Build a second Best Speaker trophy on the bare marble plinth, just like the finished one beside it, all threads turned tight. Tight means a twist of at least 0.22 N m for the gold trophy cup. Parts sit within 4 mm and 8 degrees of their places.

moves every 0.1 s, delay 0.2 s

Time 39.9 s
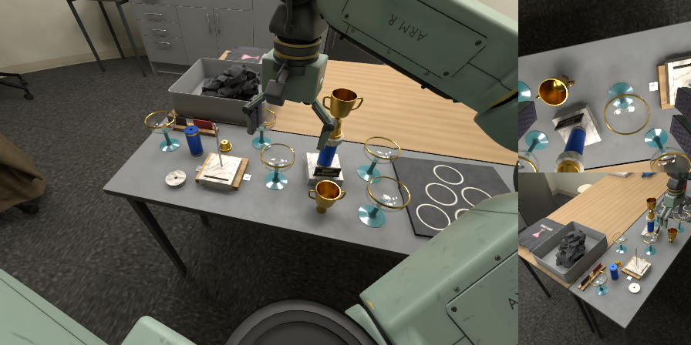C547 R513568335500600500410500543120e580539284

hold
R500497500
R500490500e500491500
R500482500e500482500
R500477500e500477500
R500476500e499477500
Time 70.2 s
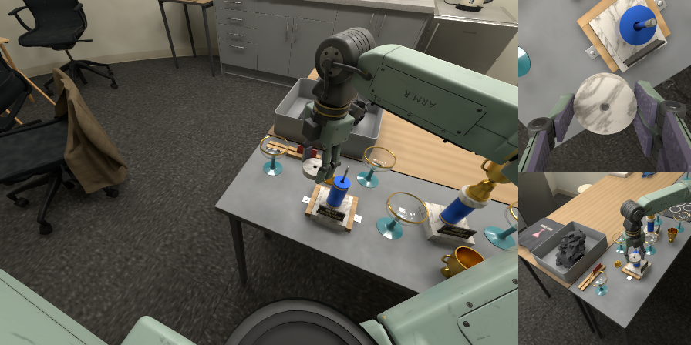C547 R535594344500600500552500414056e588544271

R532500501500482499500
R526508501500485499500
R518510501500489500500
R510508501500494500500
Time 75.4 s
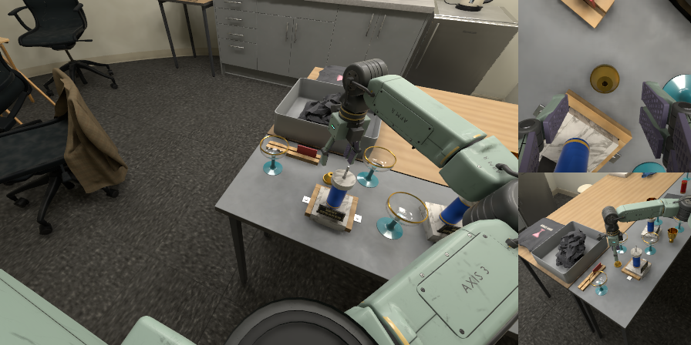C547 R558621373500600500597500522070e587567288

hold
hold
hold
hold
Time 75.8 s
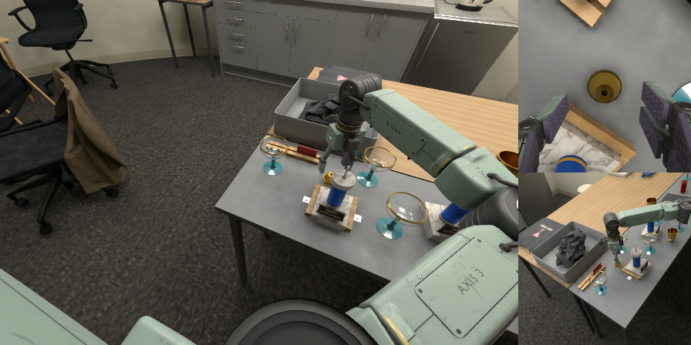C547 R558627373500600500598500522070e588570288

R500509500
R500518500
R500523499
R501523499
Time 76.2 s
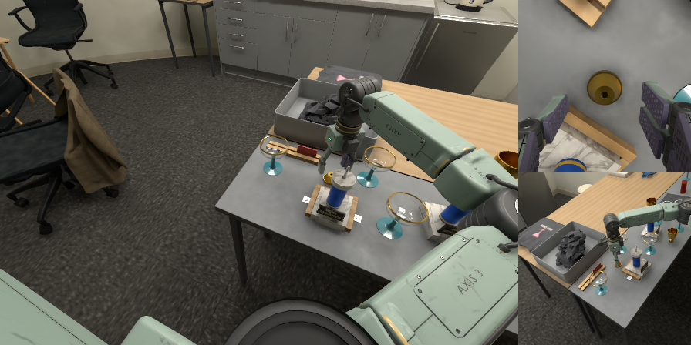C547 R558630373500600500598500522070e588571288

R501518500
R500513500
R500507500
hold
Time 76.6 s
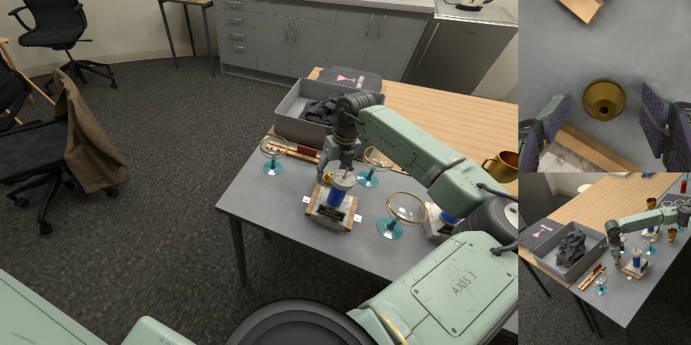C547 R559638373500600500598500522070e588575288

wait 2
R500499500500500500460
R500500500500500500460
R500500500500500500460
R500500500500500500460
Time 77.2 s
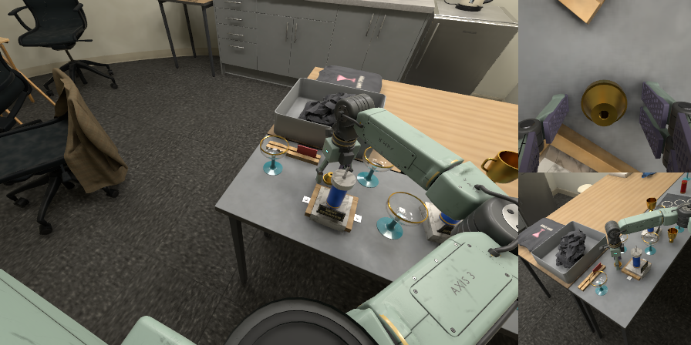C547 R559639373500600500598500522069e588576288

R500500500500500500460
R500500500500500500460e501504500
R500500500500500500490
R500500500500500500490
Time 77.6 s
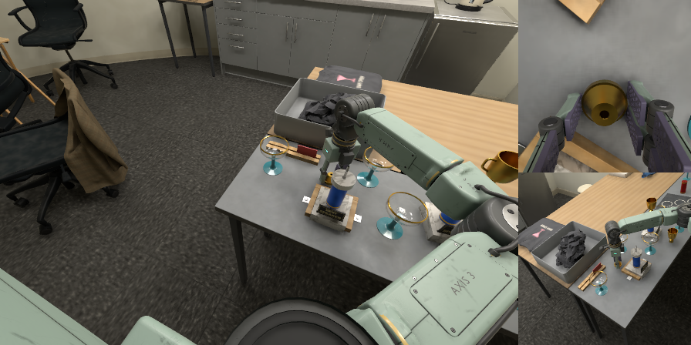C547 R559639373500600500598500522042e588576288

R500500500500500500490
hold
R500495500
R500485500
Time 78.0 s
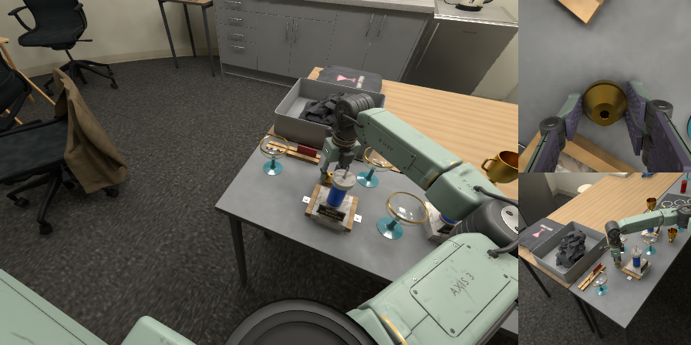C547 R559639373500600500598500522042e588577288

R500471500
R500457499500499500500
R499450496500498500500
R498447492500496500500
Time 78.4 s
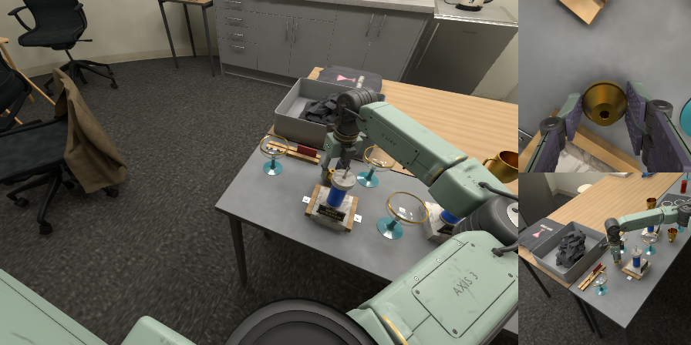C547 R559633373500600500598500522042e588574287

R498447488499493500500
R497448484499491500500
R497450480500489500500e499465485
R496451476500487500500e500465479
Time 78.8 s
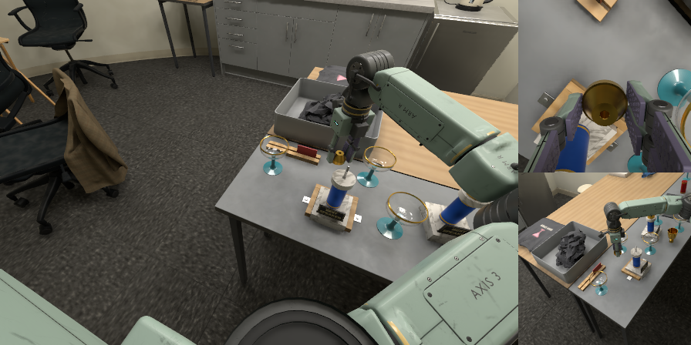C547 R558611370500600500596500528042e588562285

R495458471499485501500
R494471467499483501500
R495486467499482500500
R495500469499483500500
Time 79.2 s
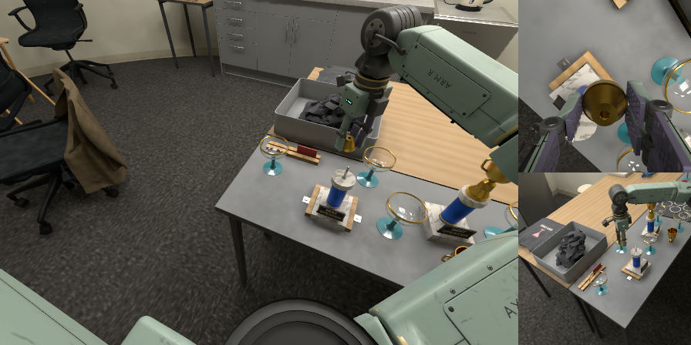C547 R556590360500600501589499545042e588550278

R496509475499487500500e506499477
R498512483499491501500e503494481
R499508491e501495489
R499504497500498500500
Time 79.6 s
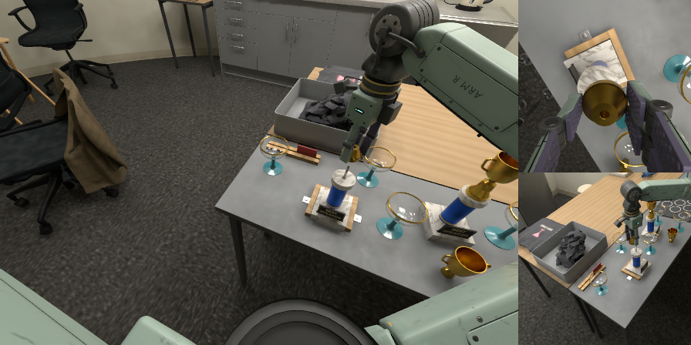C547 R554588347501600501576499565042e591549267

hold
R500500500500500500500
R500500500
R500503500
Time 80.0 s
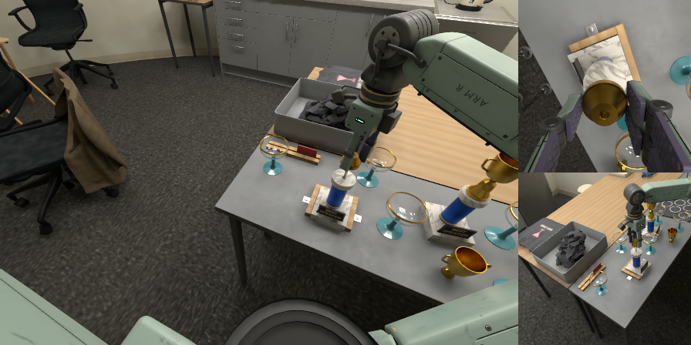C547 R554590345500600500573500568042e591548264

R500507501
R500509501
R500509500
R500510500501500500500
R500514500
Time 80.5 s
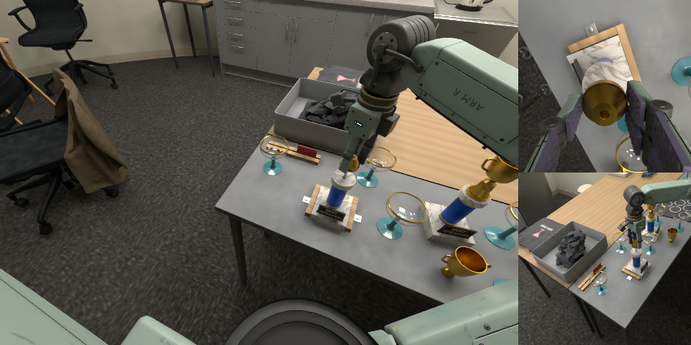C547 R554593345500600500573500568042e592549265

R500517500
R500517500
R500515500
R500511499
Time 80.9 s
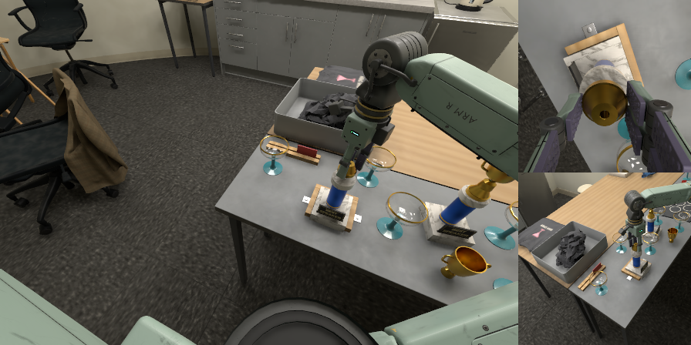C547 R554599345500600501573500568042e593552264

R500506500
hold
hold
R500501500500500500540
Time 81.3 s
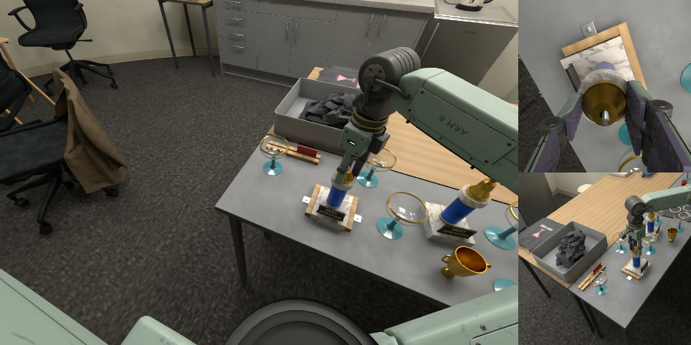C547 R554603345500600501573500568042e593554264

R500500500500500500540
R500500500500500500540
R501500500500500500537
hold
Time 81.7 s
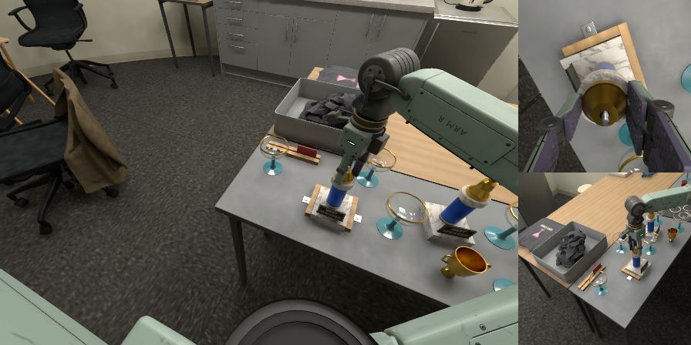C547 R554604345500600500573500568046e593554264

R500500500
hold
hold
hold
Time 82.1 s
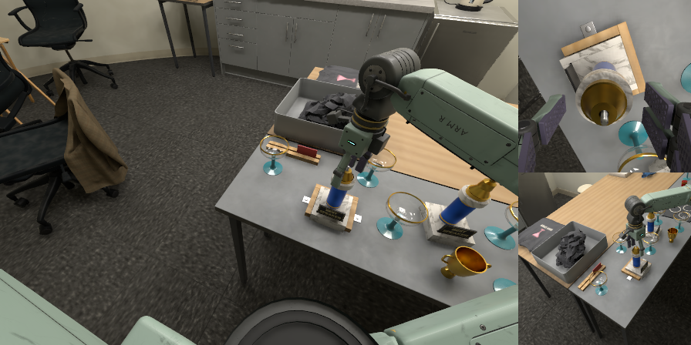C547 R554604345500600500573500568080e593554264

hold
R500498500
R500490500
R501479499
R506467495500497500500
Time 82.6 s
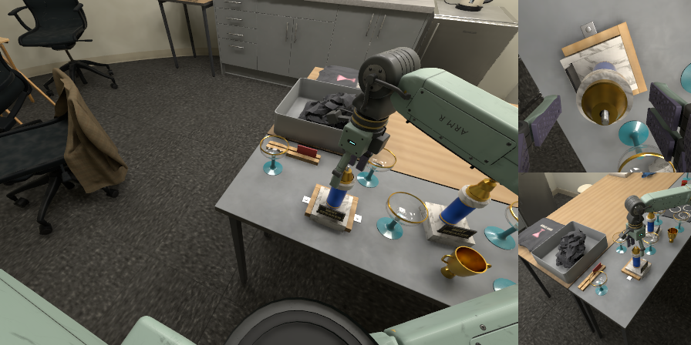C547 R554603345500600500573500568083e593554264

R514462490500493500500
R524473482500488500500
R533488475500483500500e504499467
R538501472499482500500e504500461
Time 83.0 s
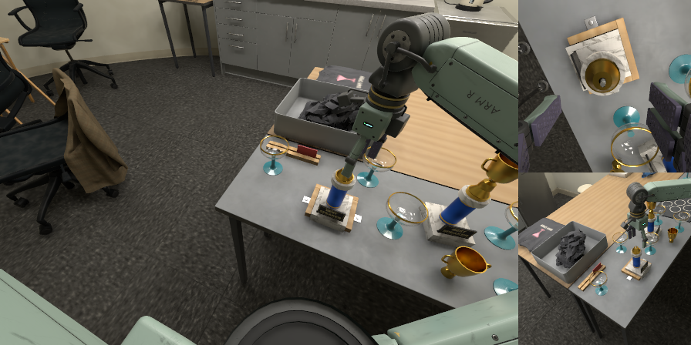C547 R558589342500600501568499573083e592549261

R539505471499481500500e503503461
R538508471499481500500e500501461
R538511471500481500500e499504462
R537511471500481499500e497502464
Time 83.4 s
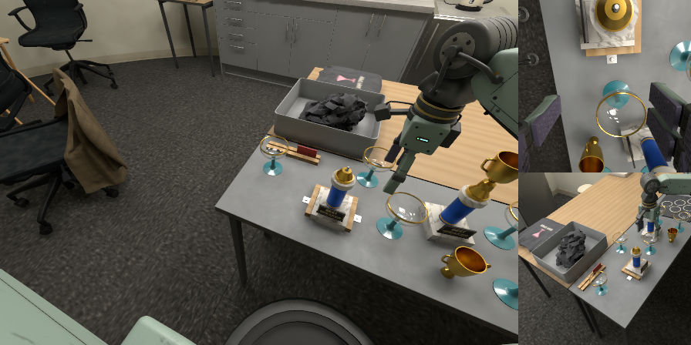C547 R573589330500600501546500589083e594550246

R537511472500481499500e496502468
R538511472499481499500e497508470
R539512471499481500500e497511472
R538512471500481500500e493501473
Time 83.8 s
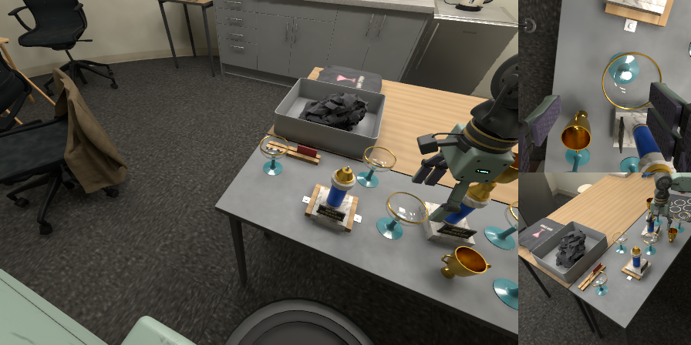C547 R590594318500600501520499598083e593551230

R538511472500481500500e493502474
R536514473500482499500e496510479
R533520475499483499500
R524526482499488500500
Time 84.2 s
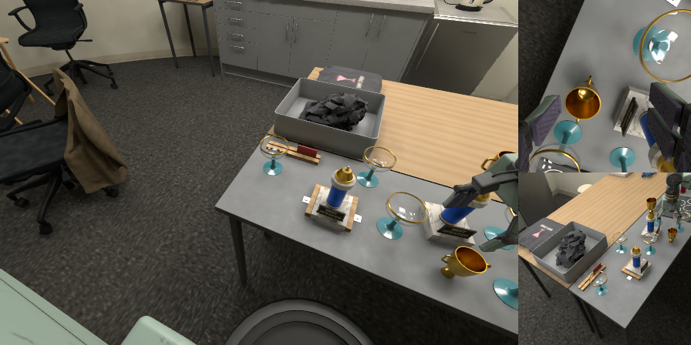C547 R606599306499600501492499600083e591554219

R514529489500493500500
R506525495500497499500
R501517499
R500508501
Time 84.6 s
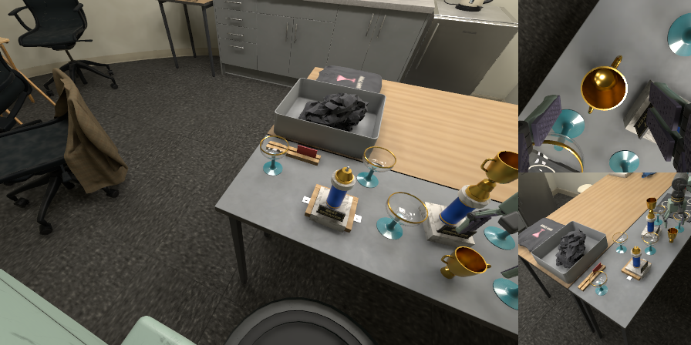C547 R615610299499600500477500597083e590561213

R500503501500500500500
hold
R499500500
R499501500
R500507500
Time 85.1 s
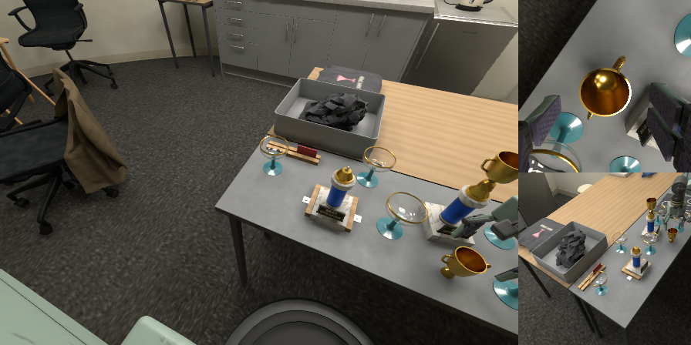C547 R615613299500600500476500597083e591564212

R500514500
R500519500
R500518500
R500515500
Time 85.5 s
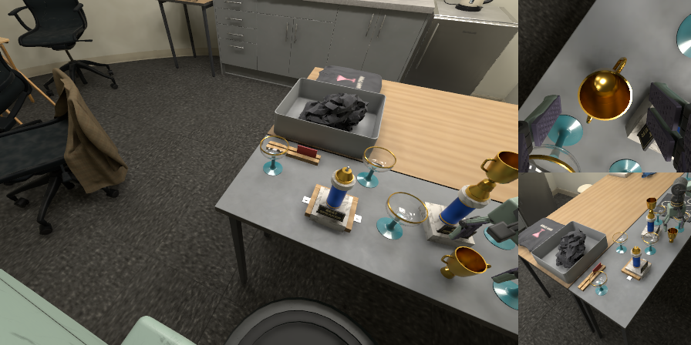C547 R615616299500600500476500597083e591565212

R500510500
R500505500
hold
R500500500
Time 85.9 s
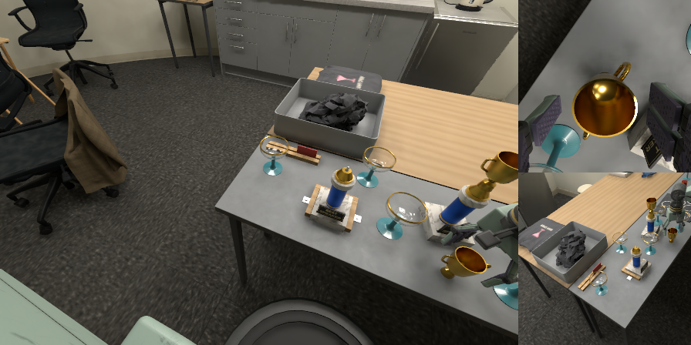C547 R615623299500600500476500597083e591568212

hold
R500500500500500500460
R500500500500500500460
R500500500500500500460
R500500500500500500460
R500500500500500500460
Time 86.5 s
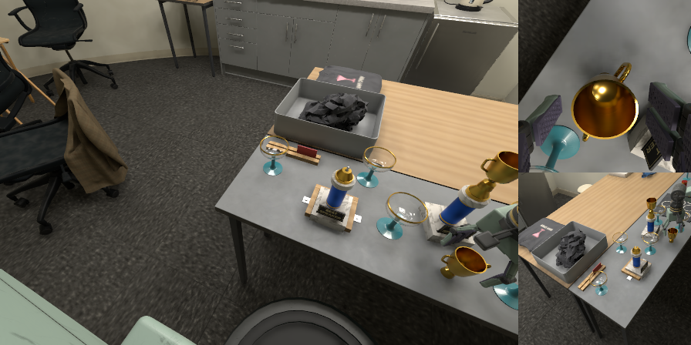C547 R615623299500600500476500597080e591569212

R500500500500500500460
R500500500500500500460
R500500500500500500490
R500500500500500500490
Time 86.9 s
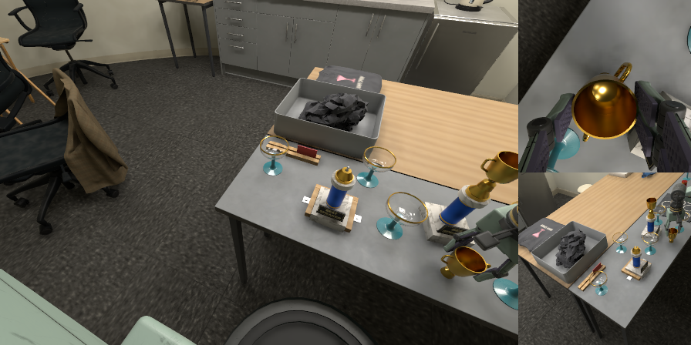C547 R615623299500600500476500597056e591569212

R500500500500500500490
R500498500
R500490500
R500478500
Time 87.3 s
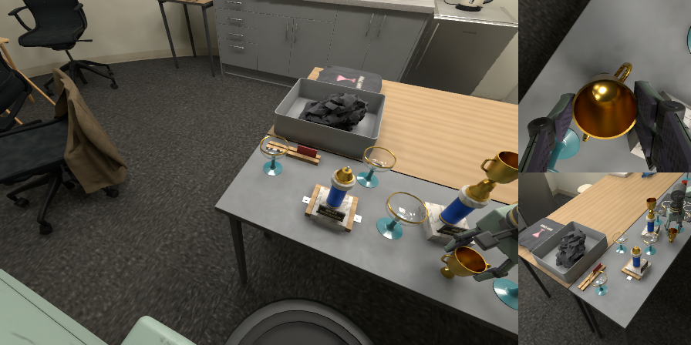C547 R615623299500600500476500597056e591569212

R499463501
R497452503500499500500
R490449510500498500500
R482450518500497500500
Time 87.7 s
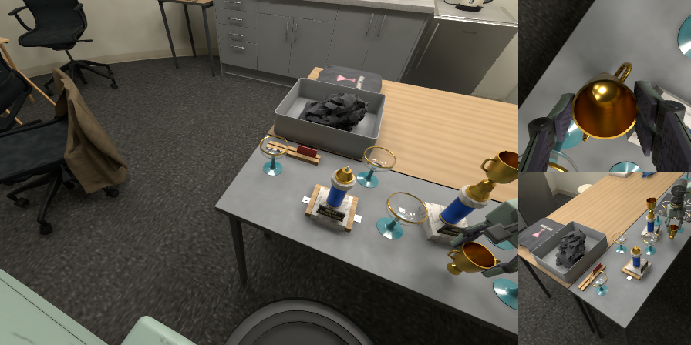C547 R615614299500600500476500597056e590564212

R477457526499496500500
R474464532500494500500
R472471538500494500500
R471477542500493500500
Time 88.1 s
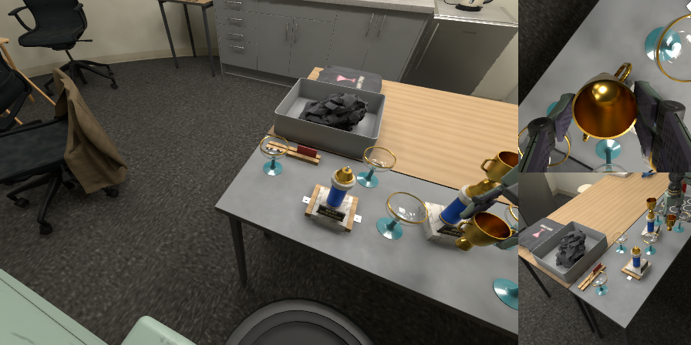C547 R608594306500600500472500596056e591553219

R472481544500493500500
R471482544501493500500
R468482542501493500500
R465482539500494500500
